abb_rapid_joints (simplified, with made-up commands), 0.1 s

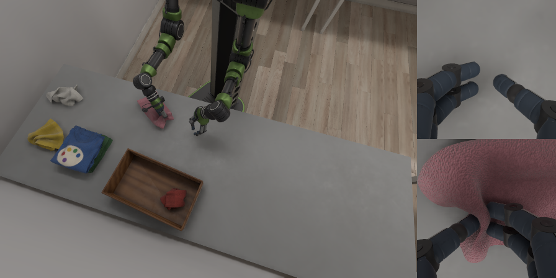R joints -24 10 81 44 -70 110, 492 62 813, 1 13 -99, -6 -99 -13, 3, tips 0 -14 144, 12 8 146, -12 6 146. L joints 28 -14 115 47 -101 59, 429 282 873, 42 -2 -91, -6 -100 0, 14, tips 0 16 145, 12 -15 147, -12 -15 147. Torso joints 679. Base. Camera 651 619 1835, -23 -25 -94, -74 68 1
T_ROB_R: MoveAbsJ [-24.3,9.7,81.3,43.7,-70.4,110.3], v10, fine, tool0;
T_ROB_R: g_MoveTo 3.5;
T_ROB_R: Set_thumb [0.0,-13.9,144.3];
T_ROB_R: Set_index [11.5,7.6,145.8];
T_ROB_R: Set_middle [-11.5,5.8,145.7];
T_ROB_L: MoveAbsJ [27.9,-13.7,114.7,46.9,-100.7,58.7], v10, fine, tool0;
T_ROB_L: g_MoveTo 14.1;
T_ROB_L: Set_thumb [0.0,15.9,145.3];
T_ROB_L: Set_index [11.5,-15.3,146.8];
T_ROB_L: Set_middle [-11.5,-15.3,146.7];
Set_torso [678.8];
Set_base [0.0,0.0,0.0];

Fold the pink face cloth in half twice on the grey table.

T_ROB_R: MoveAbsJ [-20.6,7.5,83.3,52.1,-70.7,104.9], v400, fine, tool0;
T_ROB_R: g_MoveTo 0.0;
T_ROB_R: Set_thumb [0.0,11.0,131.0];
T_ROB_R: Set_index [11.5,-11.8,135.9];
T_ROB_R: Set_middle [-11.5,-13.0,135.4];
T_ROB_L: Set_thumb [0.0,15.9,145.2];
T_ROB_L: Set_index [11.5,-15.0,146.7];
T_ROB_L: Set_middle [-11.5,-15.0,146.6];
Set_base [-0.1,0.0,0.0];
